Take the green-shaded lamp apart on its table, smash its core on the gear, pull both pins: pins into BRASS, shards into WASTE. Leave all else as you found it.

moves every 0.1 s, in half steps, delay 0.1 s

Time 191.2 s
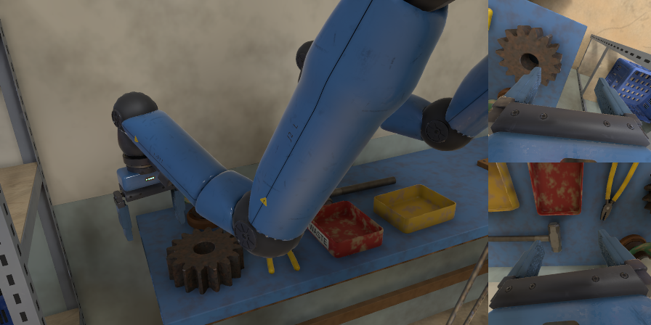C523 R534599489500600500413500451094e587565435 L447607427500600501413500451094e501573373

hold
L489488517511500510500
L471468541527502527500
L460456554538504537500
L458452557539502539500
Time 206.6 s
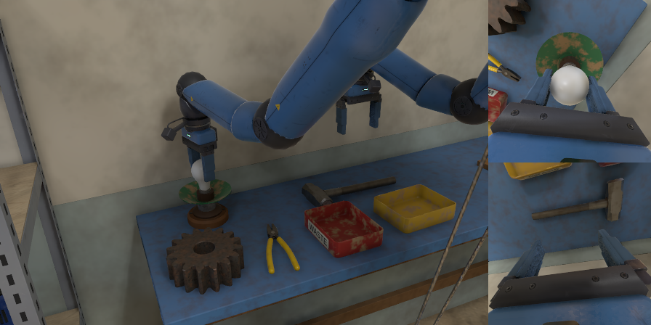C523 R571599529500600500406500465094e615565467 L463614500500600501435500576059e510559435

L502508501500394500500
L502508501500396500500
L500508500498396499500
L499508502498394499500
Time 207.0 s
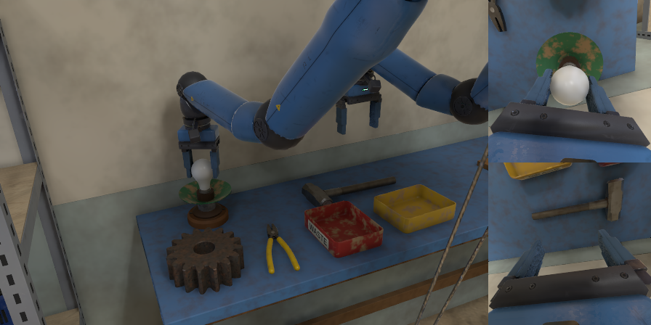C523 R571599529500600500406500465094e615565467 L464614500500600501400500506059e510559435

L499508502500394500500
L499508502500394500500
L499508502500396500500
L499510502500396500500
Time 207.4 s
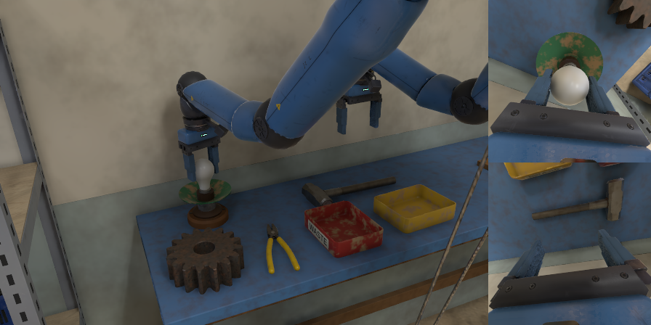C523 R571599529500600500406500465094e615565467 L464613500500600500427500432059e510559435

L499510502500394500500
L500510500500394500500
L500510500500396500500
L500510500498394499500
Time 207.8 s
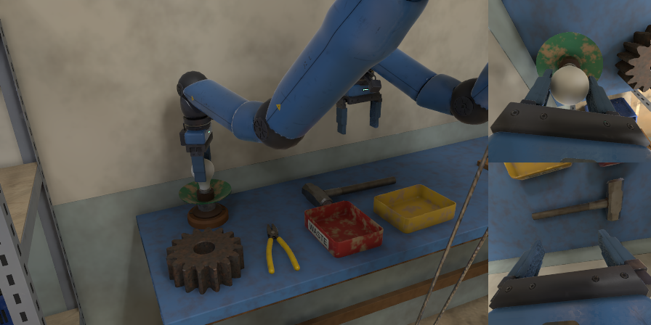C523 R571599529500600500406500465094e615565467 L464613500500600501498501400059e510559435

L500508500500394500500
L498506499500394500500
L500504500498394499500
L500502500498396499500
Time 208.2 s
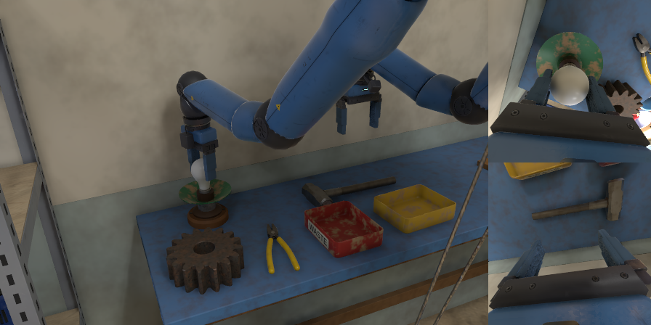C523 R571599529500600500406500465094e615565467 L464613500500600501571500430059e510559435

L501500498500404500510
L499500497500438500500
hold
L500500500
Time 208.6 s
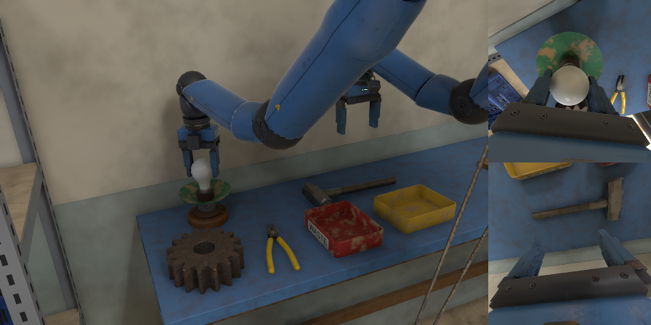C523 R571599529500600500406500465094e615565467 L464613500500600500598500479061e510559435

hold
hold
L500498500500506500500
L500498500500538500500
L500500500500572500500
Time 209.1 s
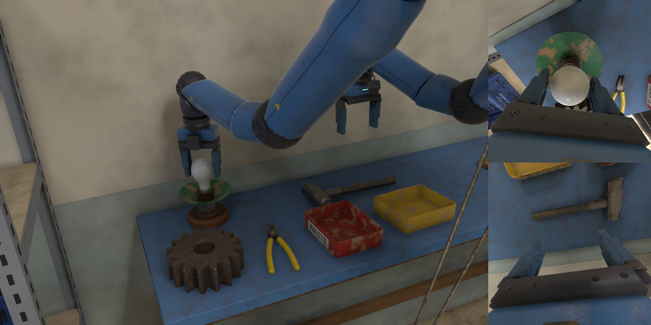C523 R571599529500600500406500465094e615565467 L464613500500600500597500477069e510559435

L501500498500586500500
L501500498500582500494
L500500500500552500500
hold
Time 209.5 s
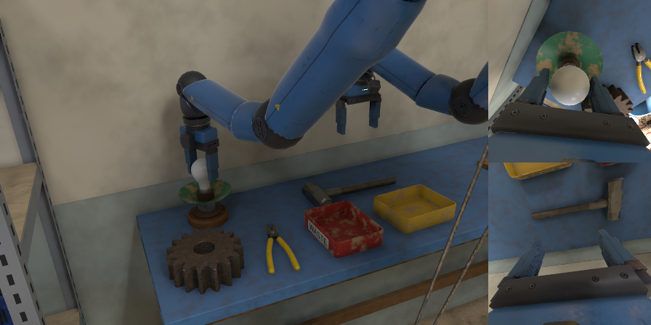C523 R571599529500600500406500465094e615565467 L464613500500600500568500426069e510559435

L500498500500502500494
hold
L500500500500500500494
hold
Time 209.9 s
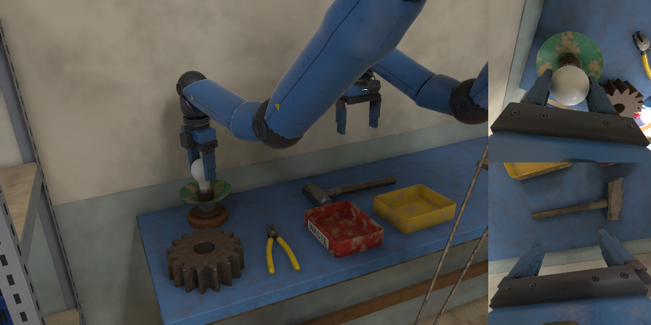C523 R571599529500600500406500465094e615565467 L464613500500600500562500421059e510559435

L501498498500500500494
L501500498
L500504500
L500506500500492500500
L500506500500460500500
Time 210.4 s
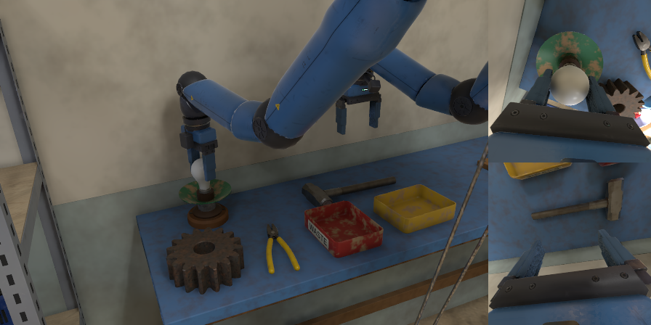C523 R571599529500600500406500465094e615564467 L464613500500600500562500422059e510559435

L501502498500428500500
L501500498500412500500
L500496500500416500500
L500486500500450500500
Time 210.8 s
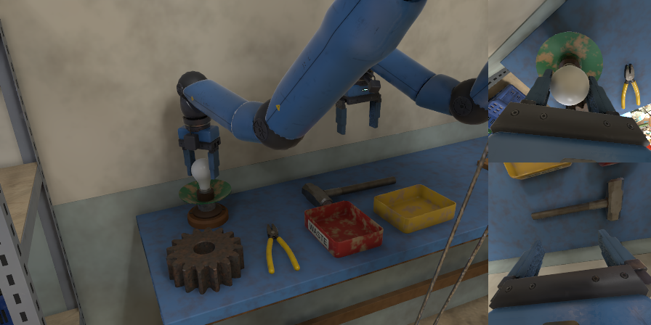C523 R571599529500600500406500465094e615565467 L464613500500600500594500465059e511559435

L500474500500484500500
L501466498
L501464498
L500476500
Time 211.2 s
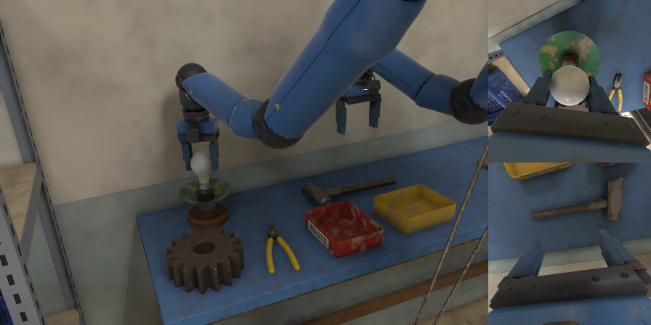C523 R571599529500600500406500465094e615565467 L464608500500600500598500479059e510559435

hold
hold
hold
R539496526514510507500 L539488520510508498507
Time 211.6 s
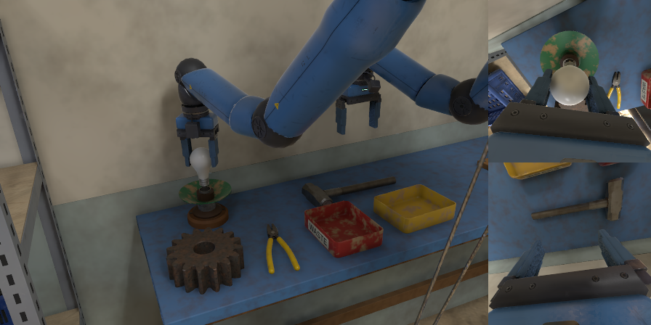C523 R571599529500600500406500465094e615565467 L464606500500600500598500479059e510558436

R579492552530520512500 L579480539521518497500
R596492559535524515500 L600496545524520496500
R594490558534522517500 L604516547523518494500
R591490559533522519500 L601526548523516494500
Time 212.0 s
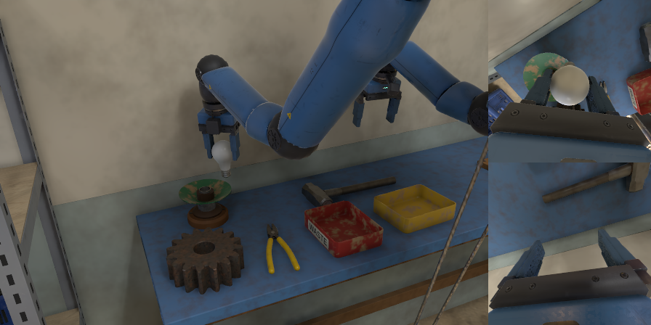C523 R587598540492597521402497479094e624570463 L481605508503599515595502467059e517564433

R582490556530520520500 L599530549523514494500
R547494532519512512500 L599530549522512491500
R513498509 L599530547523512489500
L599528547523512489500
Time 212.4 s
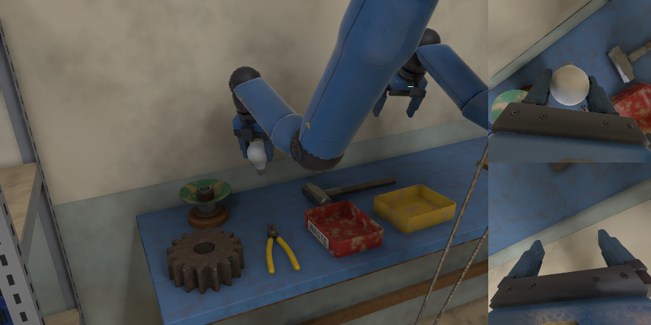C523 R601596549485591539401488489094e635575458 L503611519511595530591503458059e527569430

L602528546522510491500
L604528547521508490500
L604528547520508487500
L602526546520506487500
